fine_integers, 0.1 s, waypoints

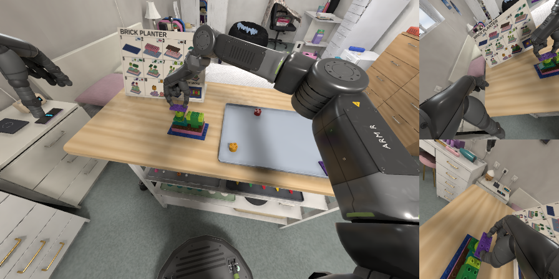R 612 3 129, -9 4 -99, 38 93 1, 21, tips 15 21 125, 15 70 126, 6 44 65, -10 42 58, -22 41 53. L 497 260 262, 0 -1 -100, -100 0 0, 96, tips 15 12 123, 21 -106 124, 4 -106 125, -13 -107 122, -28 -104 102. Base. Head -11 40. Camera 166 -16 447, 62 -15 -77, -20 -98 4
61194,337,12881,-5811,-29861,-394,2116,1491,2110,12453,1525,7043,12601,645,4409,6548,-970,4223,5813,-2190,4083,5283,49669,26050,26197,22190,-22164,49,9600,1506,1201,12308,2107,-10566,12423,399,-10619,12530,-1252,-10691,12154,-2812,-10438,10222,0,0,0,-2005,7010

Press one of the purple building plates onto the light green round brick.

61037,572,12281,-5857,-29795,-296,564,1583,2914,12385,1626,6229,12454,646,4482,6426,-990,4273,5669,-2166,4081,5247,49703,26032,26161,22216,-22188,-8,9600,1506,1201,12308,2107,-10566,12423,399,-10619,12530,-1252,-10691,12154,-2812,-10438,10222,-4,24,5,-1981,7005
